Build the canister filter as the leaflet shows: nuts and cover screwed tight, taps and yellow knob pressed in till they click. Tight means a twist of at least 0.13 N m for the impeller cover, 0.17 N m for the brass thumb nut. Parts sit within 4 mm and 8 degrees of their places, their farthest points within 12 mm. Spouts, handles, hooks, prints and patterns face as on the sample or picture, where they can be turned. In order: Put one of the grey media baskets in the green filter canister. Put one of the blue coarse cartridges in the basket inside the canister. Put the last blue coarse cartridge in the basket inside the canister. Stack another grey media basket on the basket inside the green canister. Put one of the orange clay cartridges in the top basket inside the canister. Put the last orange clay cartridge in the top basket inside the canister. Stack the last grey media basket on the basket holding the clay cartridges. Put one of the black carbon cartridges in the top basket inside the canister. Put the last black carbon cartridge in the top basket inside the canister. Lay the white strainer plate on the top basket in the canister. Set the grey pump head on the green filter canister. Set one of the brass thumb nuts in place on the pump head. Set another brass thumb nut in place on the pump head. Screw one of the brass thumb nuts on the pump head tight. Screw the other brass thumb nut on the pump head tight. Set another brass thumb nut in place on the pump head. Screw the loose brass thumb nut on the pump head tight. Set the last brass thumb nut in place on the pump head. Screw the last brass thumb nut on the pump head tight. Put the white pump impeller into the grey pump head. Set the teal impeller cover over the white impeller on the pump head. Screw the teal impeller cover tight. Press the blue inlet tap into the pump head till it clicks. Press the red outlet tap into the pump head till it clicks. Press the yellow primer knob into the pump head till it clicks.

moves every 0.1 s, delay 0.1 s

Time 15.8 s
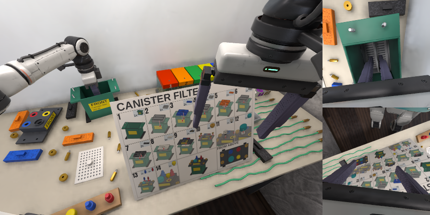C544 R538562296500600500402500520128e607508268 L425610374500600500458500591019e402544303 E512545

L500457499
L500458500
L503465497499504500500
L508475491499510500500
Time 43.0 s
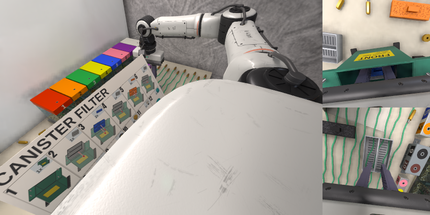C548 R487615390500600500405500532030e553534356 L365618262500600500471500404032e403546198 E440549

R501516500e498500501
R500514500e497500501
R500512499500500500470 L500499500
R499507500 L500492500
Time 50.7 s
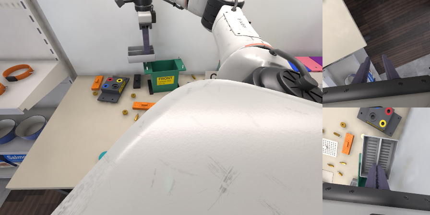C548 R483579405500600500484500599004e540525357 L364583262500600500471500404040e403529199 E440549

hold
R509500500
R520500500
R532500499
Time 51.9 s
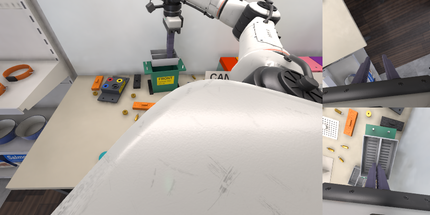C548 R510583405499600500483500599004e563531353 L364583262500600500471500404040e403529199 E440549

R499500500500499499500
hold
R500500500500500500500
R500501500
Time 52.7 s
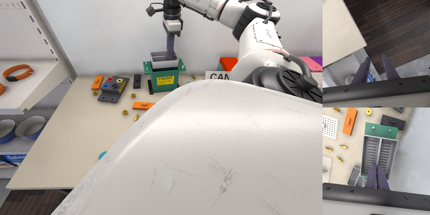C548 R510588405500600500483500599004e563532353 L364583262500600500471500404040e403529199 E440549

R500513500
R500513501
R500519500
R500527500
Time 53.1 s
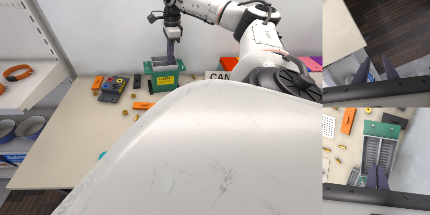C548 R510596405500600499483501599004e564532353 L364583262500600500471500404040e403529199 E440549

R500531500
R500531500
R500527500
R500521500
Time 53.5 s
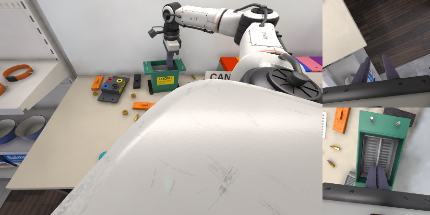C548 R510608405500600499483501599004e564534353 L364583262500600500471500404040e403529199 E440549

R499514500
R500509500
R500505499
hold
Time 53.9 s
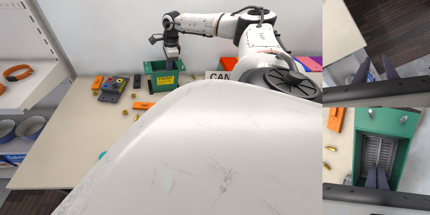C548 R510612405500600500483500599004e563534353 L364583262500600500471500404040e403529199 E440549

R500502500500500500500
hold
R500502500500500500515 L500500499
L499500490500503500500
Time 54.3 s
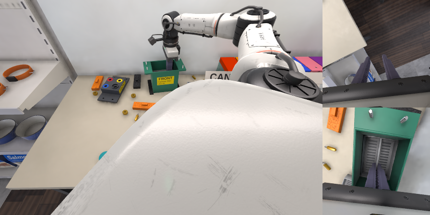C548 R510612405501600500483500599004e563534353 L364583262500600500471500404040e402529198 E440549

R501502500500500501500 L498501479500506500506
L497502466500509500500
L496502456500511499500
L495502450500512499500
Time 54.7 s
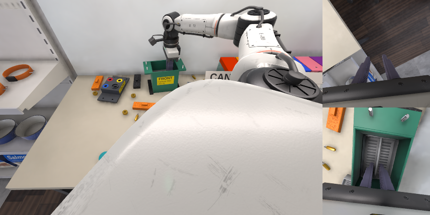C548 R510613405500600500483500599019e563534353 L363584245500600501457500410045e399531183 E440549

R499498500 L495502449499513500500
R500490500e500499500 L495502449499514500500e501501454
R500479500e502497499 L495502449500513499500e505500456
R500467500e502496499 L496502449500513499500e508501458
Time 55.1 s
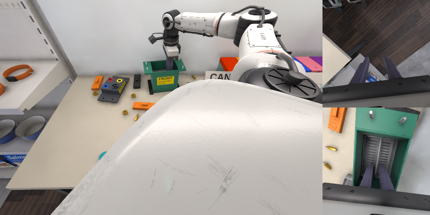C548 R510608405500600500483500599019e564534352 L361585225500600500442500419046e400532162 E440549

R500460500e500496500 L496503449499513500500
R500458500e498496501 L495503450499513500500
R499458500500501499527e495495502 L495502450500513499500
R492463496500507500500e491493502 L495502449500513499500
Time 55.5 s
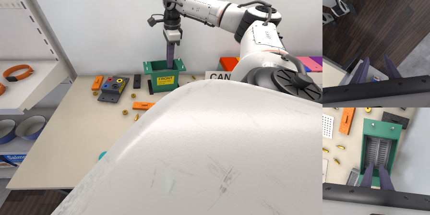C548 R510588404499600500485500599019e564532353 L359586200500600501425500434046e405533145 E440549

R484470492500514500500 L495502449499513500500
R478475490500517500500 L495502450499513500500
R475478489500518500500 L495502450500513500500
R473480487499518500500 L495503449500513500500
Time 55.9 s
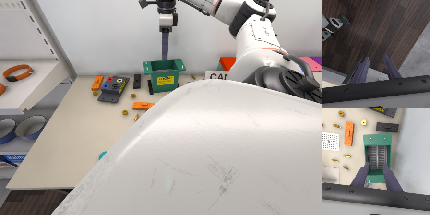C548 R501578400499600500508500600046e558529354 L357586180500600500414500448046e413534131 E440549

R473480487499518500500 L495503449499513500500
R473481487500518500500 L495502449499513500500
R472481487500518500500 L495502450500513500500
R471481488500518500500 L495502451500513500500
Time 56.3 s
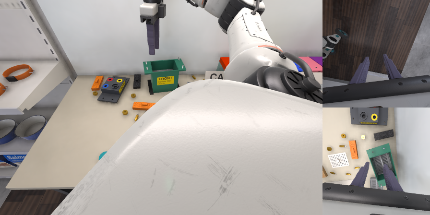C548 R489569394499600500535500594046e550525356 L355587158500600501406500466046e420534122 E440549

R471481489501518501500 L496502455499512500500
R468482491501518503500 L497502467499509500500
R465481493501518505500e479486500 L498501479500505501500
R464481494502517505500 L498500490500502501500
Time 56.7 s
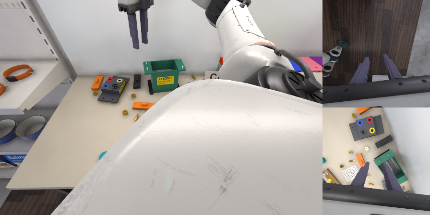C548 R473560390495600502562501579046e540520357 L354588142500600501402500480046e424534118 E440549

R466480493502517504500
R475482488499516501500
R484484485497515498500
R491486485497513496500e483486495
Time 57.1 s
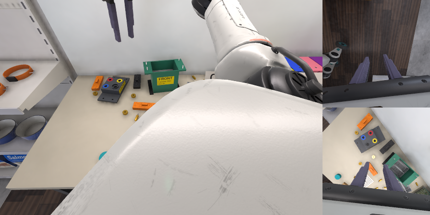C548 R464553385495600502577502564046e530515355 L354588142500600500402500480046e424534118 E440549

R496488487498511496500e487484495
R498493493499506497500
R500498498
hold
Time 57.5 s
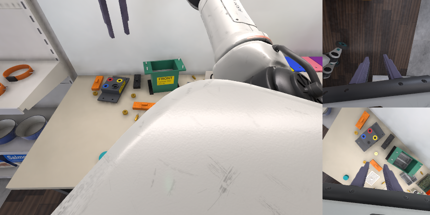C548 R462549382500600501583500555046e526511354 L354588142500600500402500480046e424534118 E440549

hold
hold
B500500495
B501500487
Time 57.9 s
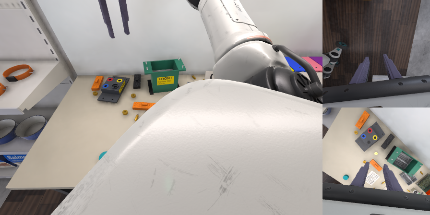C548 R463549382500600501583500556046e526511354 L354588142500600500402500480046e425534117 E440549

B503500477
L500500501 B504500468
R501501501 B505500460
L500500501 B506500453
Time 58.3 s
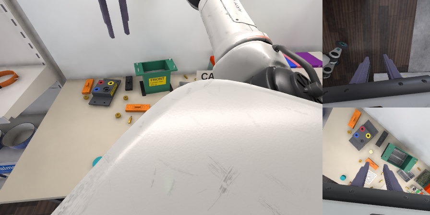C548 R463549382500600501583500556046e527511354 L354588142500600500402500480046e424534118 E440549

L500500501 B507500445
B508499438
L500500501 B509499433
R501500501 L500499501499501500500 B509499429
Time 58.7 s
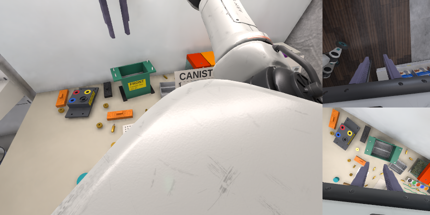C548 R463549382500600501583500556046e527511354 L354588142500600500402500480046e424534118 E440549

B509500425
R501500500500501500500 L500500500500500500500 B509500422
B510499420
B510499420
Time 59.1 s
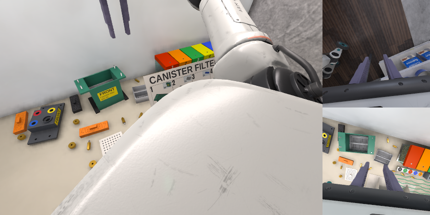C548 R463549382500600501584500555046e527511354 L354588142500600500402500481046e424534118 E440549

B510499421
L500500500 B510499423
B509499426
B508500430
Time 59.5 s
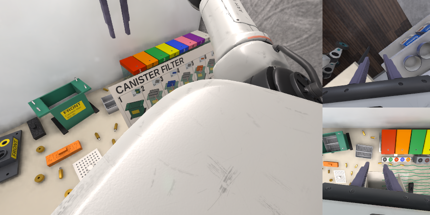C548 R463550382500600500584500555046e524511354 L354588142500600500402500481046e427534116 E440549

B508500434
R500499499 B508500440
B507499447
R499500500 L500500499 B506499454
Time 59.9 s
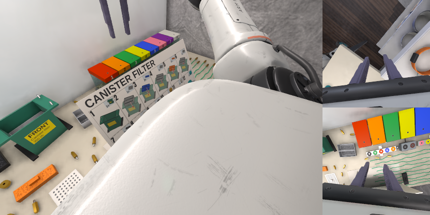C548 R463549382500600500584500555046e527511354 L354588142500600500402500480046e424534118 E440549

B504500462
R499500499500499500500 B503500471
B502500480
L501500499 B502500489
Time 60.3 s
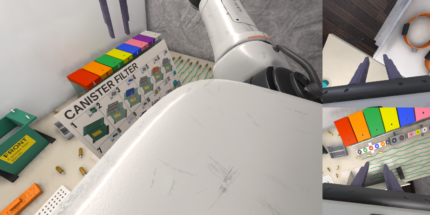C548 R463549382499600500583500556046e527511354 L354588142500600500402500480046e424534118 E440549

R499500500 L501500498 B500500494
B499500490
B497500478
R502500501 L500499502 B495500465
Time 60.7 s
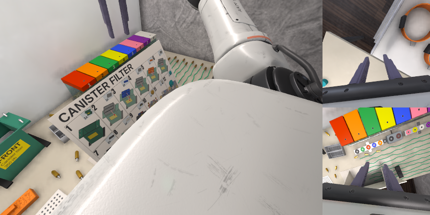C548 R463549382500600500583500556046e524511354 L354588142500600500402500480046e426534117 E440549

L500499503 B493500453
B492501443
R501500500 B492501436
L499500500 B491501431
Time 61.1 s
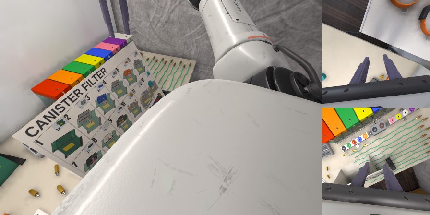C548 R463549382500600500583500556046e523511354 L354588142500600500402500480046e426534116 E440549

L499500501 B490500427
R501500500 B490500425
B490501426
B491501429
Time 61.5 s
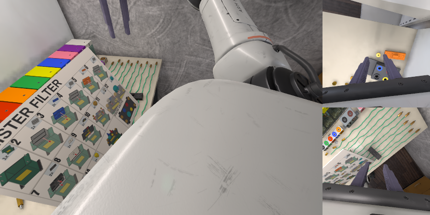C548 R463550382499600500583500556046e527511354 L354588142500600500402500480046e423534118 E440549

B491501434
B492500442
B493500451
R499500500 L501500499 B495500462
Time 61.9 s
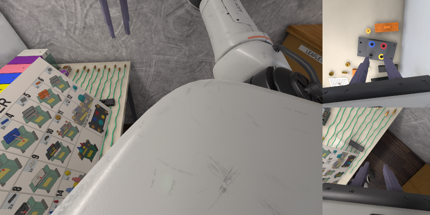C548 R463550382499600500583501556046e525511354 L354588142500600500402500481046e425534117 E440549

B497501474
R498500499 L500501498 B499500486
R498499499 L500501498
hold
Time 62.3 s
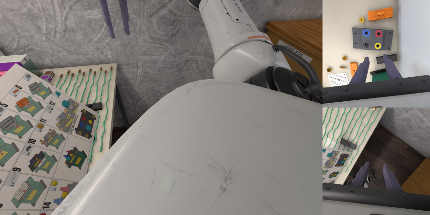C548 R463549382499600500583500556046e527511354 L354588142500600500402500480046e424534118 E440549

R500500500
hold
hold
E501500
E514500
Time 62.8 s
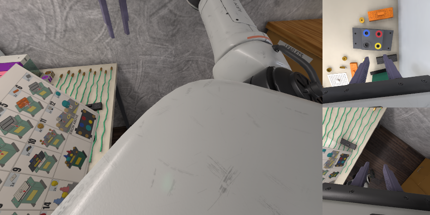C548 R463549382500600500583500556046e526511354 L354588142500600500402500481046e424534118 E440549

E538500
E569500
E599500
E625500
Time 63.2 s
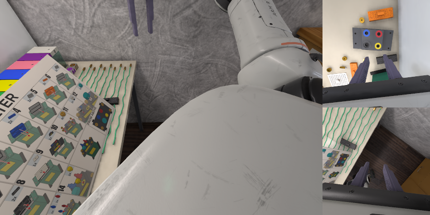C548 R501549387500600500594500534046e556511344 L337588181500600500400500505046e399534140 E454549

E644500
E654500
E654500
E645500
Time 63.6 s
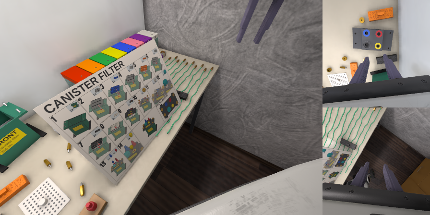C548 R596549355500600500595500470046e614511288 L341588290500600500424500565046e365534221 E491549

E628500
E602500
E571500
hold
